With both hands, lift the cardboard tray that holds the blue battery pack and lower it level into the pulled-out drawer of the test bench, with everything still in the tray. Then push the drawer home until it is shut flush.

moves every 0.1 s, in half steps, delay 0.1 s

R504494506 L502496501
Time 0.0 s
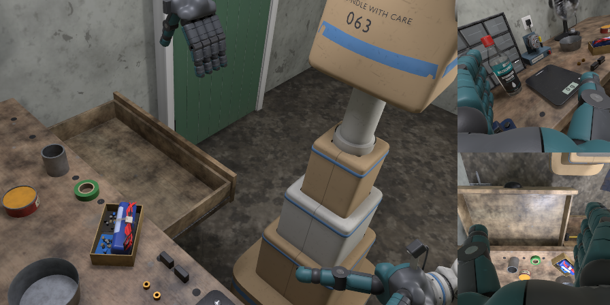C542 R485631502501600501574500432157t500404681i543593684m514593684r486593684l457593684e499546582 L558659330403508477481529594156t500597680i543407683m514407683r486407683l457407683e674644409

R503494499498506499500t500506500i500494500m500494500r500494500l500494500 L490490509504502499500
R497490484497516497500t500511500i500489500m500489500r500489500l500489500 L472478526510504497500
R493488472496524494500t500511500i500489500m500489500r500489500l500489500 L458474536515504494500
R490490463494532494500t500510499i500489500m500489500r500489500l500489500 L455480538520506492500
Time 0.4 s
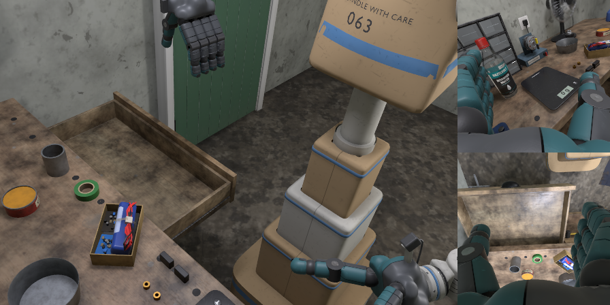C542 R484629499503600499568497427149t500411682i543585684m514585684r486585684l457585684e497557582 L553656334403510480483524595156t500597680i543407683m514407683r486407683l457407683e672644410

R489490458494536494500t500509499i500489500m500489500r500489500l500489500 L456488536524510491500
R491488452494536492500t500510499i500489499m500489499r500489499l500489499 L462492531526512492500
R493486451492534491500t500510499i500490499m500490499r500490499l500490499 L468494527526512492500
R493486453492534493500t500510500i500496500m500496500r500496500l500496500 L470498526526510492500
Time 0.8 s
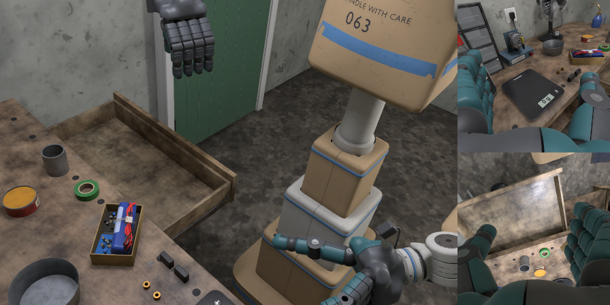C542 R481628491507600493549491413128t500420681i543574684m514574684r486574684l457574684e492582574 L544655341402518487489510599156t500597680i543407683m514407683r486407683l457407683e666645410

R491486452494536494500t500504500i500496500m500496500r500496500l500496500 L468498527526510492500
R488488454494534494500t500504500 L468498527524510491500
R488488454494534494500t500501500i500499500m500499500r500499500l500499500 L466496524524510491500
R491488452492534493500i500499500m500499500r500499500l500499500 L466496524526512492500
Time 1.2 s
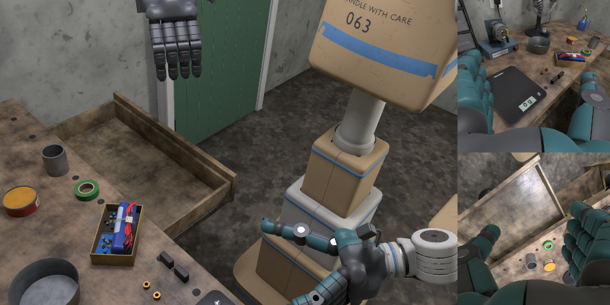C542 R478625478510598485521483404114t500428681i543567683m514567683r486567683l457567683e490593563 L536655347403526500497488599156t500597680i543407683m514407683r486407683l457407683e658645407

R491486452492534493500t500501500 L466498526526512492500
R491486452494534494500t500503500i500498500m500498500r500498500l500498500 L465498528524510491500
R489486452494534494500t500499500i500499500m500499500r500499500l500499500 L465496528524510491500
R489486452492536493500t500503500i500498500m500498500r500498500l500498500 L465494528527510490500
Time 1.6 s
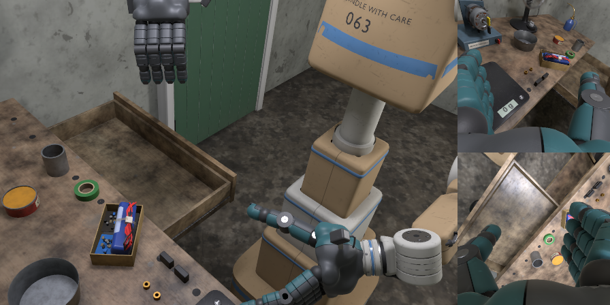C542 R475623469511597479497479402113t500429681i543567683m514567683r486567683l457567683e488600552 L528656352405530511502471596156t500597680i543407683m514407683r486407683l457407683e649643404

R491488452492536493500t500501500i500499500m500499500r500499500l500499500 L465494528526510492500
R491488452492534493500i500500501m500500501r500500501l500500501 L462494529524510491500
R492486451494534494500t500501500i500501500m500501500r500501500l500501500 L462494531524510491500
R491486452493534496500 L462494531524510491500
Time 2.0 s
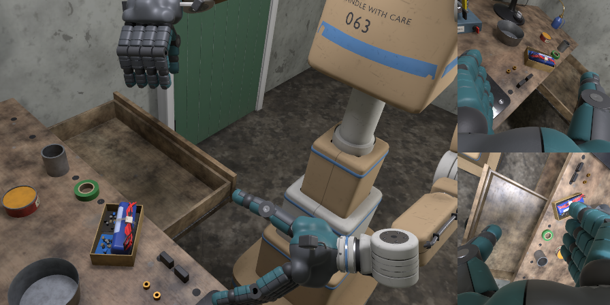C542 R471621457510595470466475409111t500430680i543566684m514566684r486566684l457566684e488604543 L518655359409533526507450586156t500597680i543407683m514407683r486407683l457407683e639641401

R491486452493534496500 L462496529526510492500
R492484451492534493500 L462494529526510492500
R492486451492536493500 L463496528524510491500
R492486451494536494500 L462496529524510491500
